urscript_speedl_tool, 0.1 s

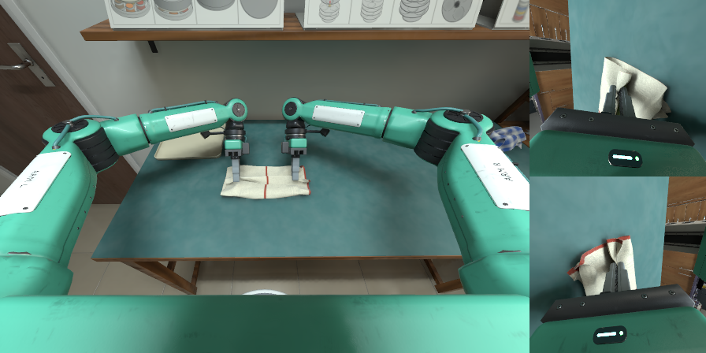R 100 477 396, 1 75 -67, 2 -67 -75, 2. L -93 478 391, 2 75 -66, -2 66 75, 8. Base. Head 0 50. Camera 1286, 0 77 64, 100 0 0

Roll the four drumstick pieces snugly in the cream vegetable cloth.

speedl(in_tool([0.000, -0.014, -0.013, 0.00, 0.00, 0.00]), a=5) # right
rq_move(255) # right
speedl(in_tool([-0.001, 0.013, -0.012, 0.00, 0.00, 0.00]), a=5) # left
rq_move(243) # left
set_base([0.000, 0.000, 0.00])
set_head([0.00, 0.00])
